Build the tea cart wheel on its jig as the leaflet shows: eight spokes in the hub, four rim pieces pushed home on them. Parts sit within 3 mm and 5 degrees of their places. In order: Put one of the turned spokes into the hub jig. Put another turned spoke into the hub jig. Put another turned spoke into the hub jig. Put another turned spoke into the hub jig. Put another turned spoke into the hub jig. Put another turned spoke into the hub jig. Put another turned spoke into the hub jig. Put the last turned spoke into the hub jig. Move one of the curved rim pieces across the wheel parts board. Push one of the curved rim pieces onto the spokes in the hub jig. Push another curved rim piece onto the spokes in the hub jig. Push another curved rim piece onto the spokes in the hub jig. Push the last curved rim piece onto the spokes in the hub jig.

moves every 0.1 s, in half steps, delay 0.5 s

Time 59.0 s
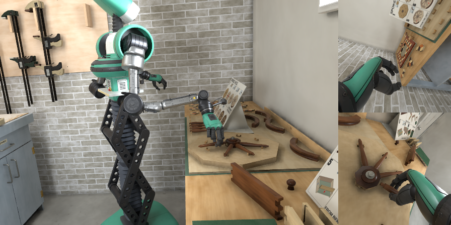C513 R545608538499600499531500405015t515532625i524562626m506562625r490541560l479541554e452561557 L480571754529582549404526514026t515474624i524433626m507432625r490459566l479461559e376558690

R515500505
R517502506501500497500
R517502506
R517502506502500496500
R512502505501500497500
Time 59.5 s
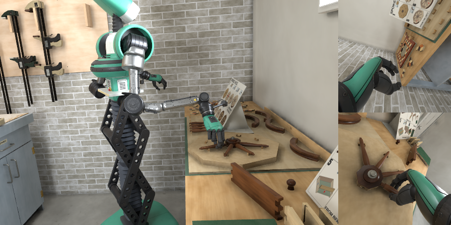C513 R546610538499600499531500405015t515532625i524562626m506562625r490541560l479541554e454562557 L480571754529582549404526514026t515474624i524433626m507432625r490459566l479461559e376558690

hold
Rt504506498i499495498m500499500
hold
hold
R503498501t502503500i500498500m500499500
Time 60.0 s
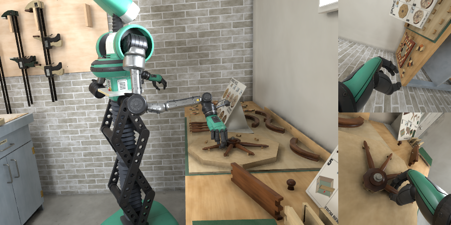C513 R550611540500600500531500405015t513532625i524561626m506562625r490541560l479541554e457562559 L480571754529582549404526514026t515474624i524433626m507432625r490459566l479461559e376558690

R503496501t499500501i500500501m500500499
Rt499499500i500501500m500501500
Rt500499500i500502500m500502500
R501492502t500498499i500503499m500503500
R498482501t500497500i500503500m500503500
R497468502497498499500t501492500i500509500m500508500r500500502l500500502
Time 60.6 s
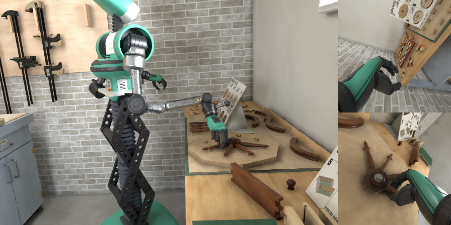C513 R550611540501600500531500405016t514531624i524562626m506562625r490541560l479541554e457562559 L480571754529582549404526514026t515474624i524433626m507432625r490459566l479461559e376558690

R493458504491494501500t501490500i500510500m500510500r500498503l500498503
R490448506485490502500r500498503l500499504e492492479
R486442508481486504500t501496500r500499503l501498503
R483440510475480505500l500500502
R480442514472478504500r500500502
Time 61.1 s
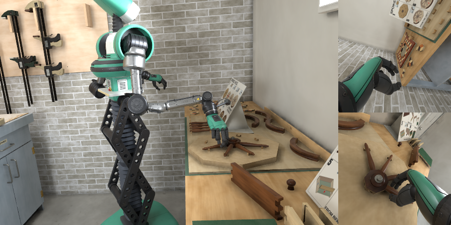C513 R551608540501600500531500405022t513528624i524565626m506565625r490541560l479541554e457562558 L480571754529582549404526514026t515474624i524433626m507432625r490459566l479461559e376558690

R479444515470476504500r500500502l500500501
R478444513470476504500
R478446513470478504500r500501501
R479446512470478504500e490478459
R481452511472480504500e493478460
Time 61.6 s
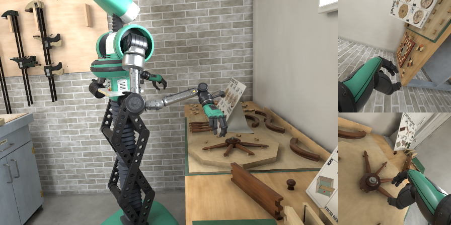C513 R548595541500599486541487410040t515519625i524574626m506575625r490540564l479539558e454560554 L480571754529582549404526514026t515474624i524433626m507432625r490459566l479461559e376558690

R483458510477482504500e494480469
R488470507483488503500e495484480
R491480505489492502500
hold
R500498500498498501500
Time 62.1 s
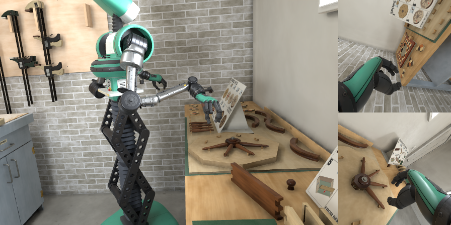C513 R542581544503592460559466426040t515519625i524575626m506575625r490540566l478539559e449555545 L480571754529582549404526514026t515474624i524433626m507432625r490459566l479461559e376558690

hold
hold
hold
B500497495
B500491486
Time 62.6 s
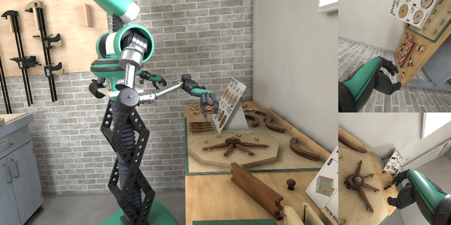C513 R539573545506586449566458438040t515519625i524575626m506575625r490540566l478539559e448552540 L480571754529582549404526514026t515474624i524433626m507432625r490459566l479461559e376558690

B499484474
B498478464
B497472454
R500502496 B497467446
R499500498 B496462437
B496458430
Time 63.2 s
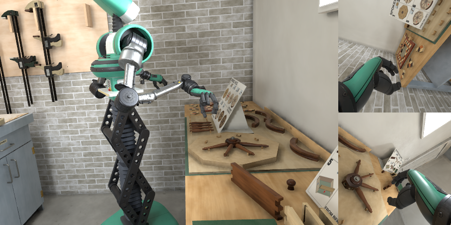C513 R538573543505585448566458437040t515519625i524575626m506575625r490540566l478539559e447552538 L482571753530582549405526515026t515474624i524433626m507432625r490459566l479461559e378558690

B495454424
B494451420
B494449417
B494449416
B494449416
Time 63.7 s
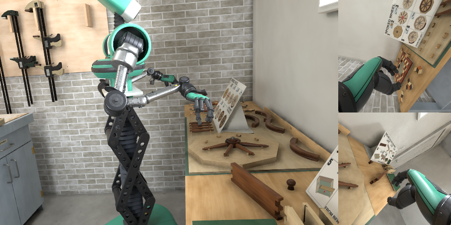C513 R527573511496585448554458427040t515519625i524575626m506575625r490540566l478539559e436552522 L507571727538582543409526531026t515474624i524433626m507432625r490459566l479461559e394558684

B494450417
B494451420
B494454425
B495458431
B496463438
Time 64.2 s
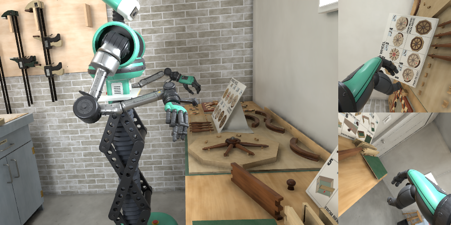C513 R492574460480586452529458414040t515519625i524575626m506575625r490540566l478539559e407552498 L542571671549582529423526558026t515474624i524433626m507432625r490459566l479461559e422558664

B497467446
B498472455
B499479465
B499485476
B500492487
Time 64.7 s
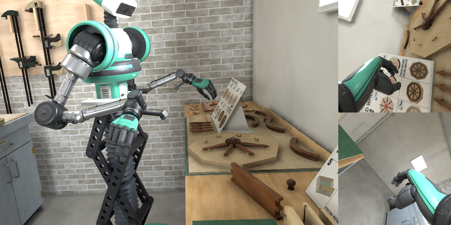C513 R451574426468586459504458409040t515519625i524575626m506575625r490540566l478539559e380552486 L555571617555582515441526577026t515474624i524433626m507432625r490459566l479461559e437558643

hold
hold
hold
hold
hold
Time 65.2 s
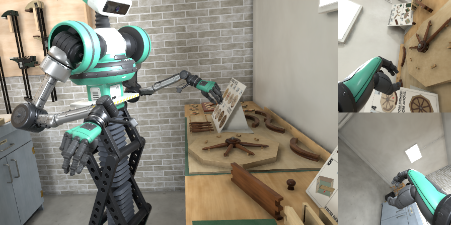C513 R428574415463586464492458409040t515519625i524575626m506575625r490540566l478539559e367552484 L556571590557582508452526584026t515474624i524433626m507432625r490459566l479461559e442558633

hold
hold
hold
hold
R503502501503498501500t500506500i500494500m500496501 L502506511500502504500
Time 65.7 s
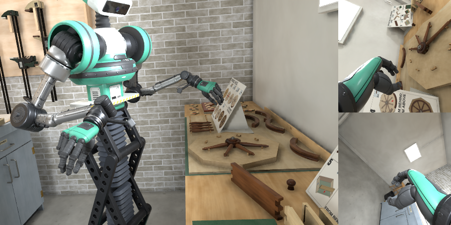C513 R428573415463585464492458410040t515519625i524575626m506575625r490540566l478539559e367552484 L557571590557582507452526584026t515474624i524433626m507432625r490459566l479461559e443558633

R505508501508496502500 L501514522501504509500
R511514503515492503500i500494500m500495500 L501522541499508514500
R517518506522488501500i500498499m500499499 L502528559497512518500
R524522509527482503500t501507499i500495499m500496499r500500499l501500499 L501532578494516522500
R527524510530480504500t500501500i500499500m500498500r500500501l501500500 L498532592493520525500e524470549
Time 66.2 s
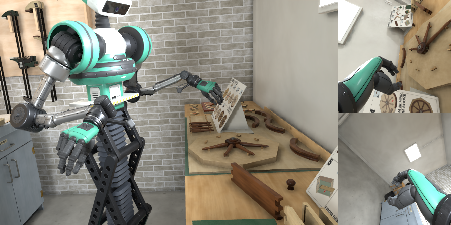C513 R428573415463586464492458410040t515519625i524575626m506575625r490540566l478539559e367552484 L556571590557582507452526584026t515474624i524433626m507432625r490459566l479461559e442558633

R528522512530478504500t500504499i500498500m500498500r500499500 L493526596491526524500e526472541
R530522512531476501500t499498500i500502500m500499500r500500501l500500501 L490520594488528519500
R530520512530474499500i500501500 L485518594488530516500
R531518514527474498500 L478522594490532515500
R532516516527472498500 L472524595493532516500
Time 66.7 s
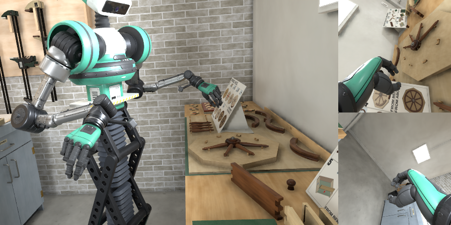C513 R432578417464590475503475403025t515528624i524566625m506569625r490540565l479539559e370553482 L556578604544590500458521588026t515474624i524433626m507432625r490459566l479461559e447551645

R533514518526472497500t500499500 L466528594493532516500
R536510518525472495500 L458532591495532519500
R536508518523470496500e504498484 L453532587498530520500
R534506519522470494500e503496482 L450534577498526520500
R535504521521468492500 L451538568499524519500
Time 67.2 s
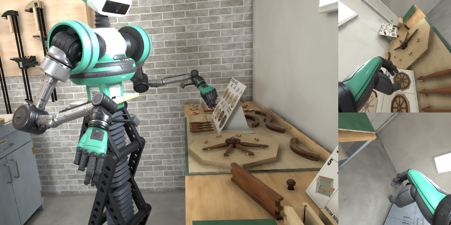C513 R440584421466594491525500403025t515527624i524567625m506567625r490540566l479539560e372553479 L551584628527594482479524595026t515474624i524433626m507432625r490459566l479461559e455544653

R538502522517468490500 L459546554500518516500
R538500522517468490500 L471552538501512513500
R537500525516468488500 L483554519501508509500
R539498524514466488500 L492546507502504503500
R537496525513466486500 L497532499
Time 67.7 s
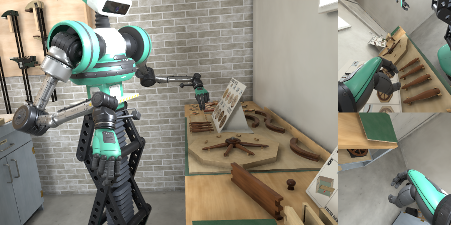C513 R449587426470595503549518415026t515526624i524567625m506567625r490540566l479539560e374553475 L539593650508596472499528596026t515474624i524433626m507432625r490459566l479461559e465537658

R538496526513466486500 L499518498
R538496526512468484500
R539494528509468483500
R538494529506466483500
R539494531506466483500
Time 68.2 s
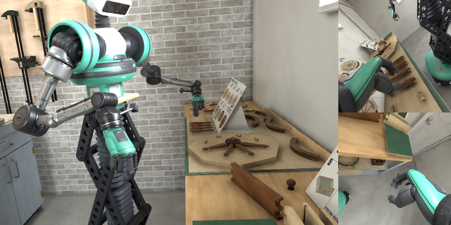C513 R459587433477597508574523437026t515526624i524567625m506567625r490540566l479539560e375552473 L534605657498596472505528596026t515474624i524433626m507432625r490459566l479461559e473537656

R540496532505468481500
R541496534504468479500 L500500500
R540500537501468478500
R539500540499468478500
R541504543499470478500
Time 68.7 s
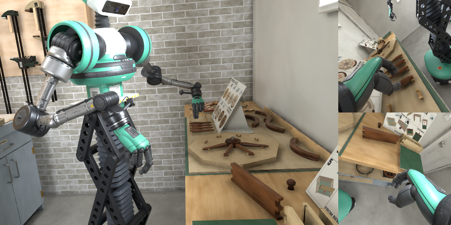C513 R468586440486598511590517461026t515526624i524567625m506567625r490540566l479539560e376552472 L534606657498596472505528596026t515474624i524433626m507432625r490459566l479461559e473537656

R541508548498470476500
R541512555497470474500
R540518560495472475500
R540524569492474475500
R538530577489474474500
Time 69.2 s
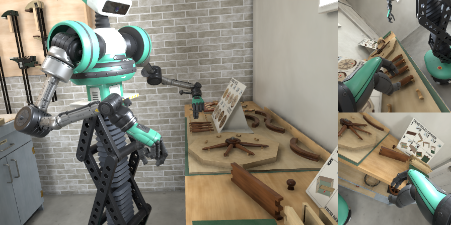C513 R480585450502599511600499492026t515526624i524567625m506567625r490540566l479539560e378553472 L534606657498596472505528596026t515474624i524433626m507432625r490459566l479461559e473537656

R535534588488476475500
R531536593488478475500e498512540
R523534588489482477500e498512540
R517528578489486481500e496508533
R511520558492490486500e496504521
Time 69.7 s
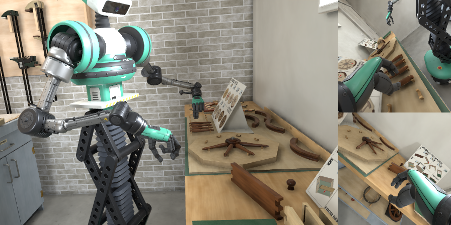C513 R492590466521597509596478518026t515526624i524567625m506567625r490540566l479539560e379556477 L534606657498596472505528596026t515474624i524433626m507432625r490459566l479461559e473537656

R506512538495494491500e498502513
R503508517e499500505
R500504504499498498500e501500502
hold
hold
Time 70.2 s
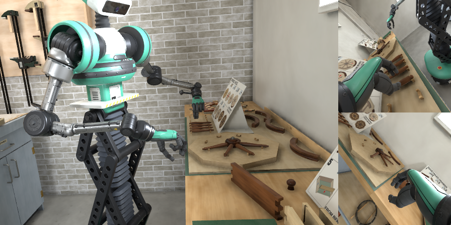C513 R499598487538592504586463536026t515526624i524567625m506567625r490540566l479539560e378558485 L534606657498596472505528596026t515474624i524433626m507432625r490459566l479461559e473537656

L500506500
L501516497
L502526496
L502532496500502500500
L501530497
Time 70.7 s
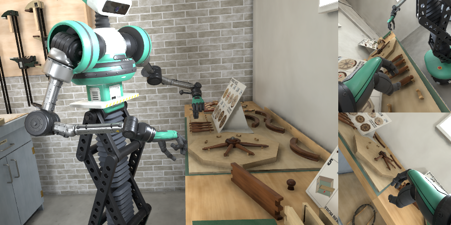C513 R499599491541591503584461539026t515526624i524567625m506567625r490540566l479539560e378558486 L534606657498596472505528596026t515474624i524433626m507432625r490459566l479461559e473537656

L501526497
L500518500
L500510500
L500504500
hold
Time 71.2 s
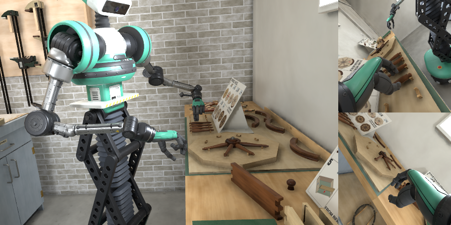C513 R499599491541591503584461539026t515526624i524567625m506567625r490540566l479539560e378558486 L534611656498596472506528596026t515474624i524433626m507432625r490459566l479461559e477538654

hold
hold
hold
Lt500495500i500505500m500505500
hold
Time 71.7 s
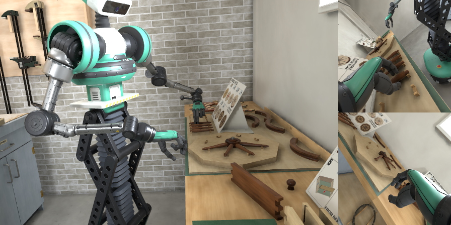C513 R499599491541591503584461539026t515526624i524567625m506567625r490540566l479539560e378558486 L534615656498596472506528596026t515474624i524433626m507432625r490459566l479461559e480539652

Lt500495500i500506500m500505500
Lt500499500i500501500m499501500
Lt500495499i500503499m499503499r500500498l500500499
Lr500500497l500500497
L500496500t500494498i499504499m500503499
L500488500r500500497
L497472495497498499500r500500497l501499498
L495456487496496500500t501495499l501499498
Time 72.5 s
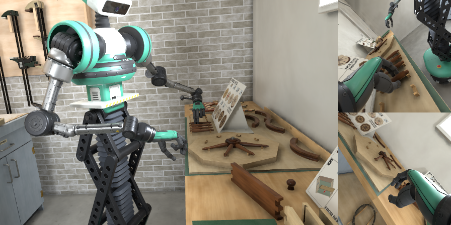C513 R499599491541591503584461539026t515526624i524567625m506567625r490540566l479539560e378558486 L534615656498596472506528596017t515469625i524437626m507437625r490459566l479461559e480539652

R500498500 L488442472492494502500r500499497l500499498
L484430456487490505500
L479426440482486508500e426508508
L476424426477482509500
L474430416475480508500
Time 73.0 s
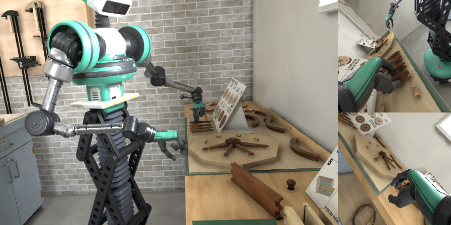C513 R499599491541591503584461539026t515526624i524567625m506567625r490540566l479539560e378558486 L534612655499596471505529596015t515468624i523438625m506438625r490459562l479460556e475539654

L476438410472478507500
L479448404471478505500
R500500500 L483458399470476504500e433532456
L492470394474472503500e433532449
L501482391479468500500e436532442
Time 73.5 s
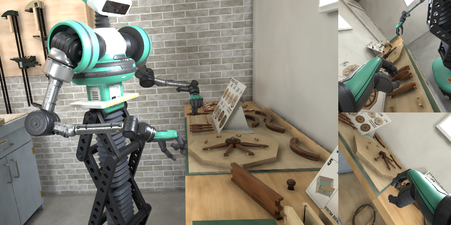C513 R499599491541591503584461539026t515526624i524567625m506567625r490540566l479539560e378558486 L529593641498591459493541591015t515468624i523438625m506439625r490459559l478459554e455542655

L515490390488464500500
L530496392493462500500
L545500398500462500500e472516456
L557506407505462501500e489506481
L563510417512464505500e507506492
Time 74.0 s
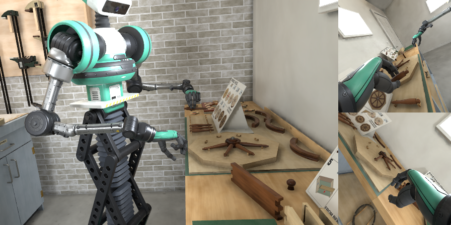C513 R499599491541591503584461539026t515526624i524567625m506567625r490540566l479539560e378558486 L525582617504581441475558578015t515468624i523438625m506439625r490459559l478459554e441548647

L567514429516466507500
L569516439519468510500
L567520447523472512500
L565522453526474513500e559530466
L565526457528474516500e564536442
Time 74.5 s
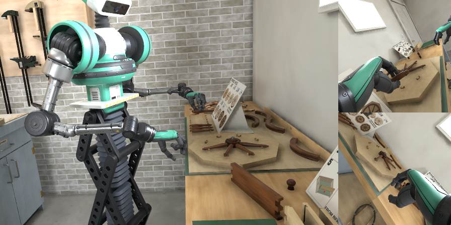C513 R499599490541591503584461539026t515526624i524567625m506567625r490540566l479539560e378558486 L536582589523580444449559563015t515468624i523438625m506439625r490459559l478459554e433554635

L566530459527476519500e570534429
L566530462528478521500
L564530463526480522500e588514440
L563530466526480522500e596504458
L559532470525482520500e589496462
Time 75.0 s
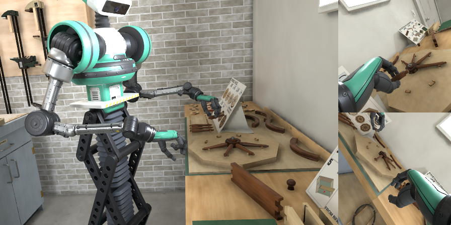C513 R499599491541591503584461539026t515526624i524567625m506567625r490540566l479539560e378558486 L551586577525590464430543558015t515468624i523438625m506439625r490459559l478459554e443558632

L550536478522486517500e573494458
L534536483515490514500
L519536489509494508500
L510528494
L503518498
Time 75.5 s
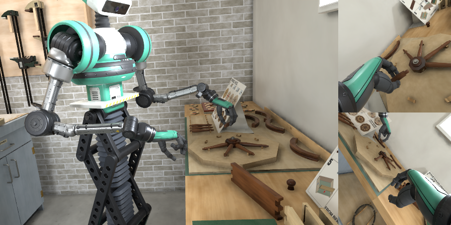C513 R499599491541591503584461539026t515526624i524567625m506567625r490540566l479539560e378558486 L568595567510599492413513548015t515468624i523438625m506439625r490459559l478459554e469563615

L500508500
hold
hold
hold
hold
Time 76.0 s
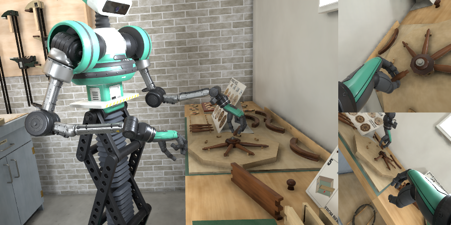C513 R499599490541591503584461539026t515526624i524567625m506567625r490540566l479539560e378558486 L575604565501600502410500543015t515468624i523438625m506439625r490459559l478459554e476562609

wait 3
L502510496503500501500
L503520494
L500522493
L498516497
L498510497
L498504497e504498511
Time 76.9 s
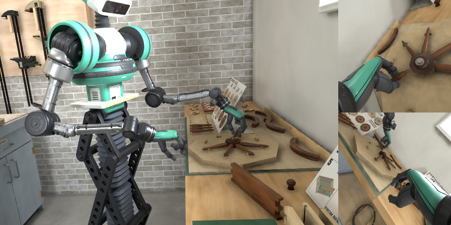C513 R499599491541591503584461539026t515526624i524567625m506567625r490540566l479539560e378558486 L575605565502600502410501543015t515468624i523438625m506439625r490459559l478459554e476562609

L496500493e506496515
L494500490e505496513
L494500485498502501500
L494500485
L493502483497500502500
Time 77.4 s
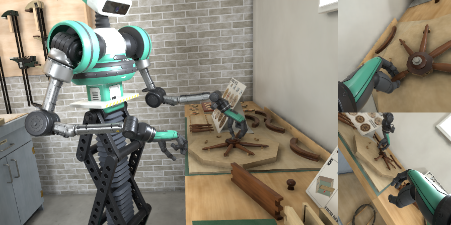C513 R499599491541591503584461539026t515526624i524567625m506567625r490540566l479539560e378558486 L575609563501600503410500543015t515468624i523438625m506439625r490459559l478459554e476562608

L490504483
hold
L497500495498500501500
hold
hold
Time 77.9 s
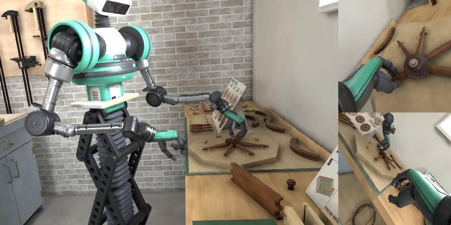C513 R499599491541591503584461539026t515526624i524567625m506567625r490540566l479539560e378558486 L573610560501600502410500544015t515468624i523438625m506439625r490459559l478459554e477562609

hold
Lt501497500i500502500m500501500
L498498497t501500500i500500501m500501500
Lt500501500i500499500m500499500
L498498497t500502500i500498500m500498500
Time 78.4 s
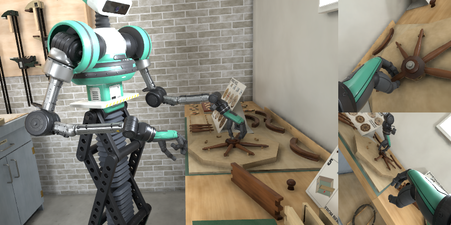C513 R499599491541591503584461539026t515526624i524567625m506567625r490540566l479539560e378558486 L573610558500600500410500544015t514468624i523438626m506439625r490459559l478459554e476562609

L499492498t500502500i500497499m500497500
L499484503t500503500i500497500m500497500
L495470512503504498500t501503500i500497500m500496500r500500502l500500501
L491458521505508497500r500501504l501502503
L483450535510514497500r500501505
L476448551513520495500r500501504l501501504
L470454564518526494500l500500502
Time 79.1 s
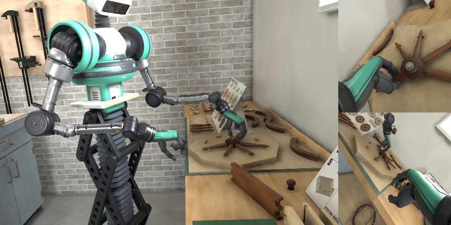C513 R499599490541591503584461539026t515526624i524567625m506567625r490540566l479539560e378558486 L572608558500600500410500544021t514471625i523435626m506436625r490459559l478459554e476562609

L466460573520532495500r500500502
L463472579520534495500l500500501
L460480583518534494500
L460488586514534496500
L459494589511536498500
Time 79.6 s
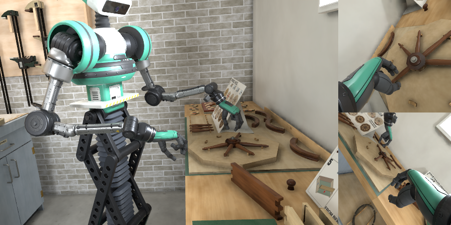C513 R499599491541591503584461539026t515526624i524567625m506567625r490540566l479539560e378558486 L567597568505599510417499556026t515473624i523433626m506433625r490460565l479461558e474560620

L457498594507538500500e452456576
L457500597504538500500
L455500598500538500500
L457500597495538503500
L460502595490536506500e459466533
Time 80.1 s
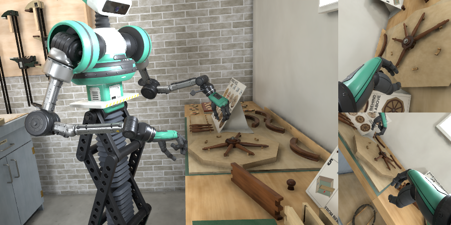C513 R499599491541591503584461539026t515526624i524567625m506567625r490540566l479539560e378558486 L557592590515597521438493578026t515473624i523433626m506433625r490460566l479461559e465552642

L463504591486534508500
L466512585483530510500
L469518578479528512500
L473526573476528514500
L475530568474526515500
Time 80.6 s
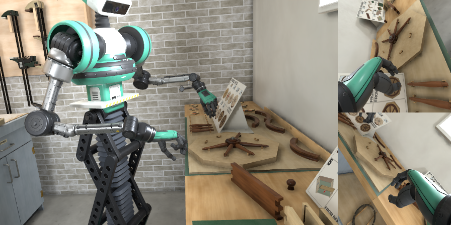C513 R499599491541591503584461539026t515526624i524567625m506567625r490540566l479539560e378558486 L547592612520597514464494593026t515473624i523433626m506433625r490460566l479461559e454542655

L476534562475524517500
L479536556477522516500
L484534544482518513500
L489528532487514510500
L492518518492508507500
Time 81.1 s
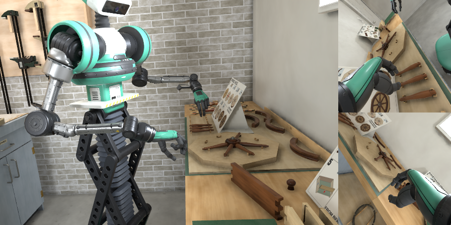C513 R499599491541591503584461539026t515526624i524567625m506567625r490540566l479539560e378558486 L538597633511599489492511599026t515473624i523433626m506433625r490460566l479461559e453539658

L496510509495504503500
hold
hold
hold
hold
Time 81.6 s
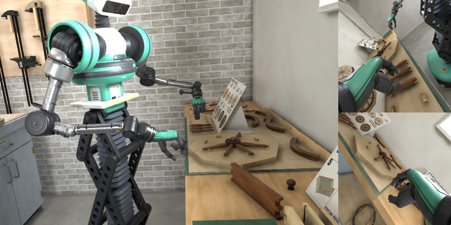C513 R499599491541591503584461539026t515526624i524567625m506567625r490540566l479539560e378558486 L534604642499596473505527596026t515473624i523433626m506433625r490460566l479461559e464538657

hold
L500508500
L498516501500502500500
L498528501
L500536500500502500500
L502536499502502499500
L500530500
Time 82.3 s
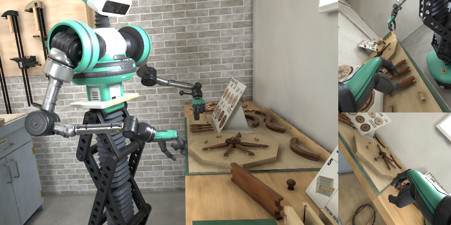C513 R499599491541591503584461539026t515526624i524567625m506567625r490540566l479539560e378558486 L533605643499596472505528596026t515473624i523433626m506433625r490460566l479461559e465539657

L500520500
L500514500
hold
hold
hold
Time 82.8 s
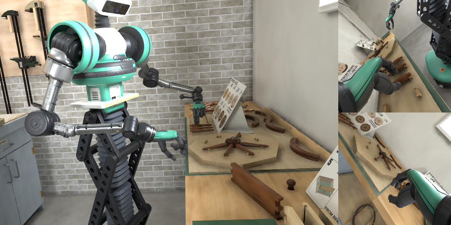C513 R499599491541591503584461539026t515526624i524567625m506567625r490540566l479539560e378558486 L533613643498596473507527596026t515473624i523433626m506433625r490460566l479461559e469541654

hold
hold
Lt500495500i500506500m500505500
hold
Lt500495500i500506500m500505500
Lt500498499i500503499m500501499
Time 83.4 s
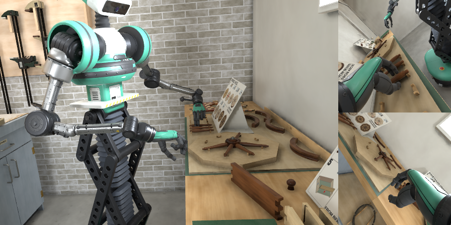C513 R499599491541591503584461539026t515526624i524567625m506567625r490540566l479539560e378558486 L533615643498596473507527596026t515473624i523433626m506433625r490460566l479461559e470541654

Lt501495498i500504498m500502499r500500498l500500499
Lr500500497l501500497
L500494500t501494499
L500486500i499504499r500500497
L501476497r500500497l500499498
L503464494502496496500
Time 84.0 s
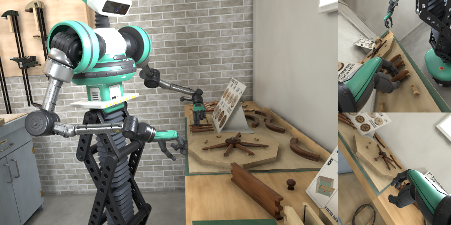C513 R499599491541591503584461539026t515526624i524567625m506567625r490540566l479539560e378558486 L533615643498596473507527596016t515469624i524438626m506438625r490460566l479461559e470541654

L505454488507490492500
L507448480511486487500r500499498l500499498
L510446473513482483500
L512450470516476479500e428494507
L515454466518474476500
